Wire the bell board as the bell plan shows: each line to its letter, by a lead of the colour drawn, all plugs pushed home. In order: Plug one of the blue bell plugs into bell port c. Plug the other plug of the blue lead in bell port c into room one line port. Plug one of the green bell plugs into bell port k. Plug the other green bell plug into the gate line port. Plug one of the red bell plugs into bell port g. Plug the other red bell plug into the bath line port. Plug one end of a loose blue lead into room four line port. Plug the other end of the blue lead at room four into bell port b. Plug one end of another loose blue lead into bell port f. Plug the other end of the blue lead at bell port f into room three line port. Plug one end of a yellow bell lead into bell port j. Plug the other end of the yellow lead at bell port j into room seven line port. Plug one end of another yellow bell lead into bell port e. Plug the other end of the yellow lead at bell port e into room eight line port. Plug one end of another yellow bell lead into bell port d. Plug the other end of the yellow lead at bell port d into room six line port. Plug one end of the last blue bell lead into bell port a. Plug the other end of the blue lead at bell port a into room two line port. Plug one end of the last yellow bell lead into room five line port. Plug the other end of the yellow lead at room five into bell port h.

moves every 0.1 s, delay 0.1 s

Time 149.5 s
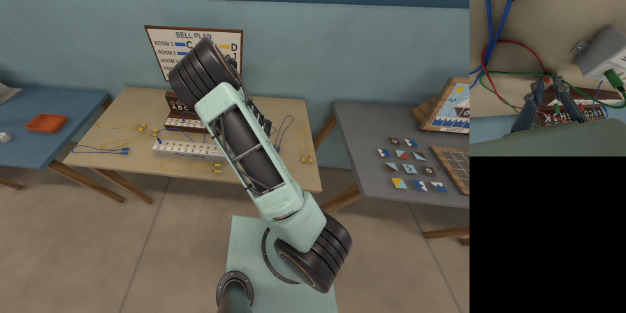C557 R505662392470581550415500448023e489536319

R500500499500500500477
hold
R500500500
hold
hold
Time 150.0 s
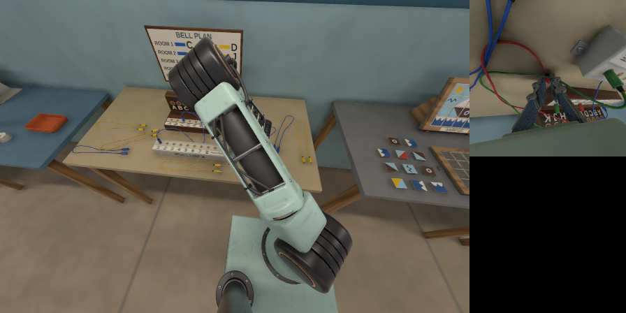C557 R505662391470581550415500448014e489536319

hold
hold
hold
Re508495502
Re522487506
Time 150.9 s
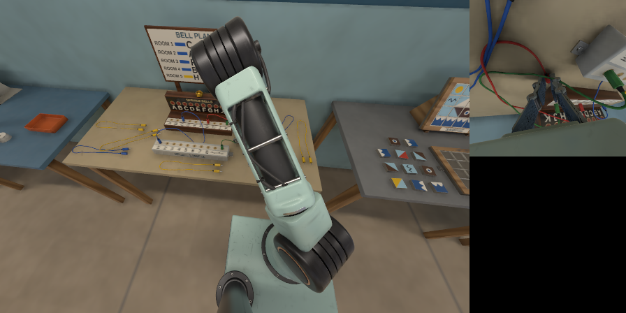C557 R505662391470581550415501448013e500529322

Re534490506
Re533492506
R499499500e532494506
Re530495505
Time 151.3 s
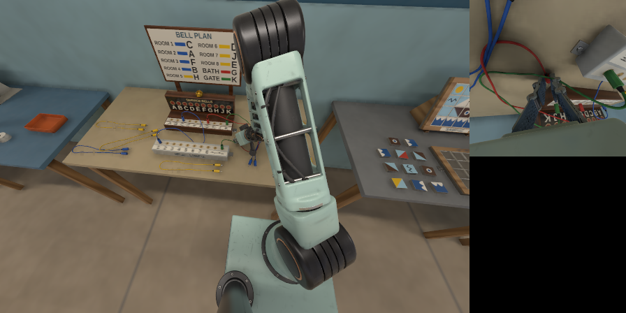C557 R505662391470581550415501448013e515524325

R500492500
R501481501e508486488
R499468500500499501500e510478478
R497458499499498501500
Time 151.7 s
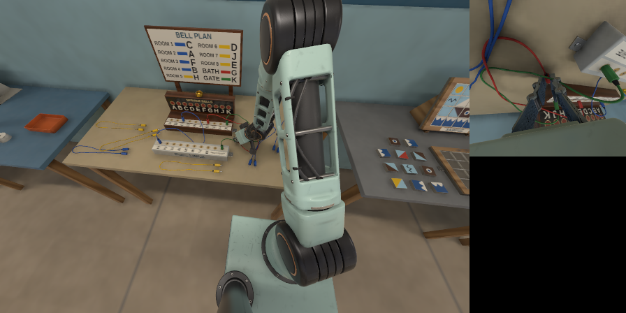C557 R506658391470581550415500448013e523520323

R496456498499495500500
R496461498499492499500
R495466498499490499500
R494467499499489500500e502487479
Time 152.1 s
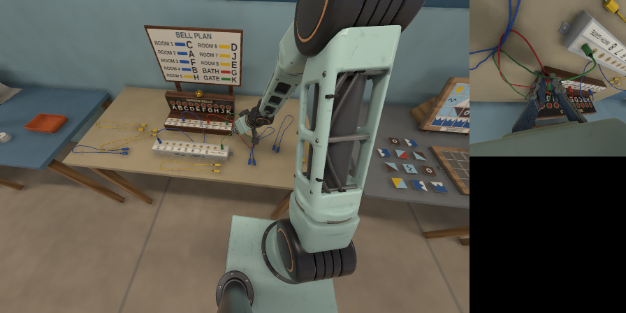C556 R504641390467582547418500442013e533509311

R491468498498482499500e488491484
R488469498497474497500e489496492
R491479500497469496500e494503505
R492491501497467496500
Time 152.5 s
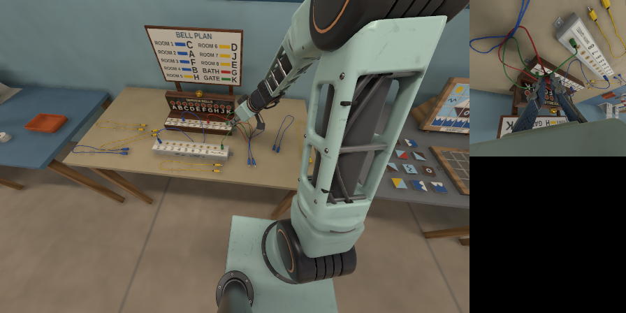C557 R500626390458584535437500422013e532505304

R491498503498467496500
R491499503499467496500
R491499502499467495500
R490500501500467494500
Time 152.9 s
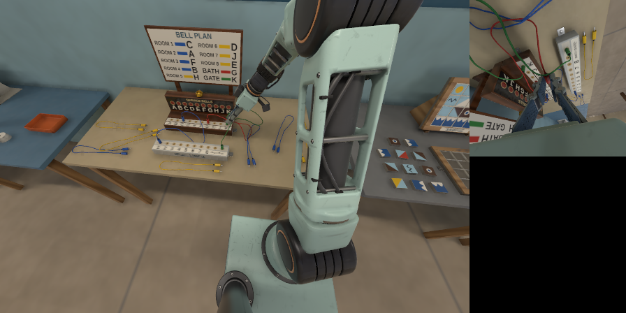C557 R496623390453588509482500402013e531511313

R489500499501468492500
R489500497502469490500
R488500494505469488500
R488500492507470487500e475501495
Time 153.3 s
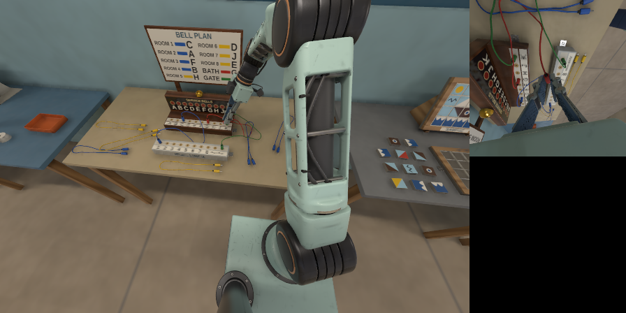C557 R492623390465593488531500405013e526518321

R488500489509472486500
R487500487512473484500
R488500483516475484500
R488500480519477484500
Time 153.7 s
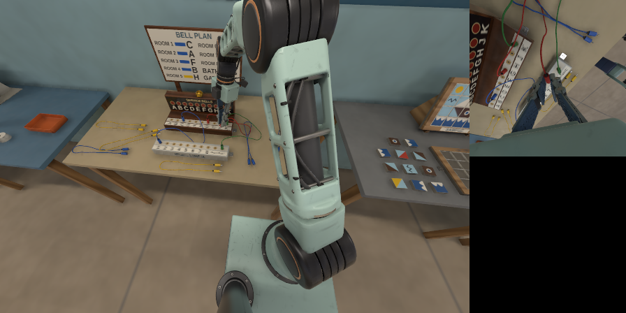C557 R487624385491599492569500427013e515516315

R488501478522481484500
R488502477524483484500
R489502477524484487500
R491501479523486489500
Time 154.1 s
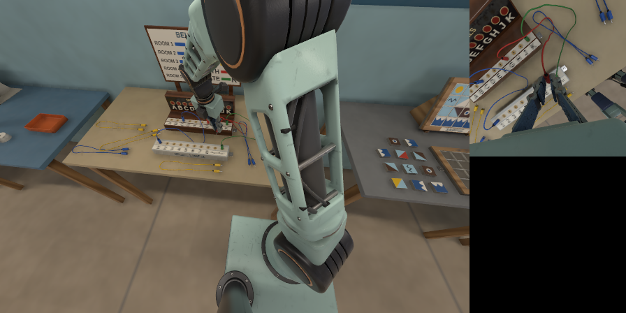C557 R481624376513596524588500452013e507507296

R492503480522487491500
R492506482521488493500
R494509484520489494500
R495515488518490495500e456520459
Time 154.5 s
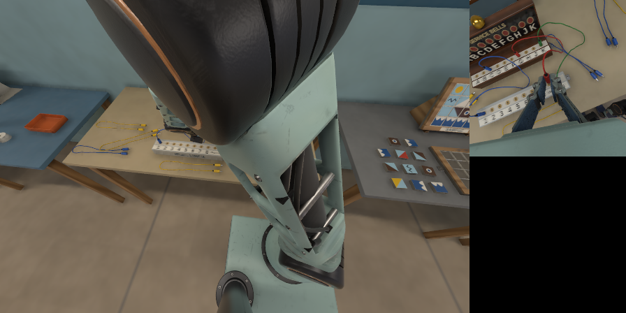C557 R478626368517580557596500471013e498505278

R497522491516491497500e452529468
R499527494514493497500e457531484
R500528501510495499500e466530502
R500527510506496500500
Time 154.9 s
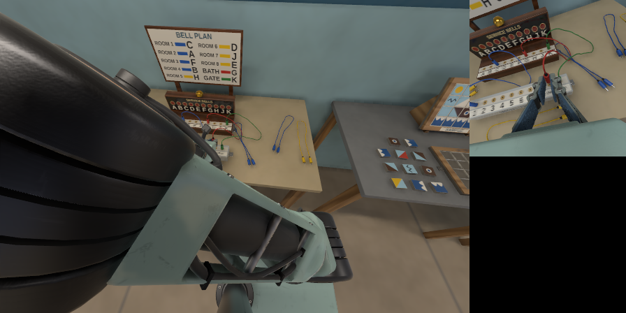C556 R476634364513562577599499484013e479516265

R501522515
R502515517
R502507511
R500502504
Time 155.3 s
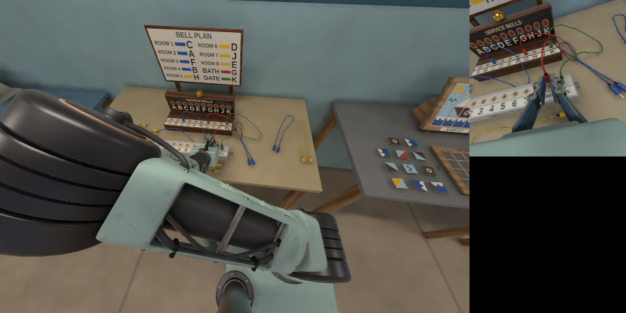C557 R477644369510558581599500488013e471526271

hold
hold
hold
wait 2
R499502496502500500500
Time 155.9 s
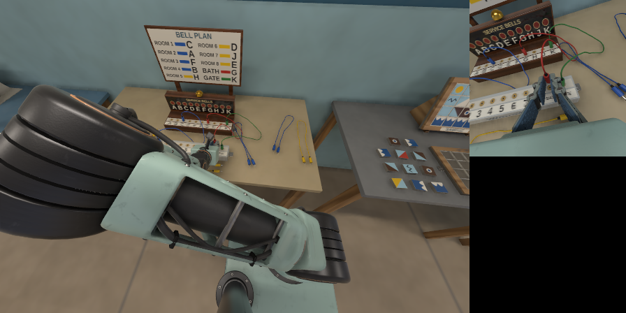C557 R477644370510558581599500488013e471526273

R498504493503500500500
R498505494
R499505498
R500504501
